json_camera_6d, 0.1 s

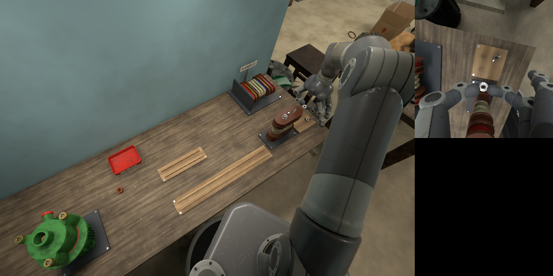R 461 -150 915, 1 49 87, 66 66 -37, 13, tips 0 -20 158, 30 100 173, 0 16 160, -30 112 168. Base. Head 29 60. Camera 847, 0 -50 -87
{"arm": {"position": [0.461, -0.150, 0.915], "rotation": [0.754, -0.575, 0.317, 0.657, 0.656, -0.372], "gripper": 0.013, "thumb": [0.000, -0.020, 0.158], "index": [0.030, 0.100, 0.173], "middle": [0.000, 0.016, 0.160], "ring": [-0.030, 0.112, 0.168]}, "base": [0.000, 0.000, 0.000], "head": [0.507, 1.049]}

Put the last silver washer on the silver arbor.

{"arm": {"position": [0.444, -0.167, 0.859], "rotation": [0.672, -0.642, 0.370, 0.741, 0.585, -0.331], "gripper": 0.000, "thumb": [0.000, -0.017, 0.157], "index": [0.030, 0.101, 0.173], "middle": [0.000, 0.012, 0.157], "ring": [-0.030, 0.111, 0.168]}, "base": [0.000, 0.000, 0.000], "head": [0.507, 1.049]}
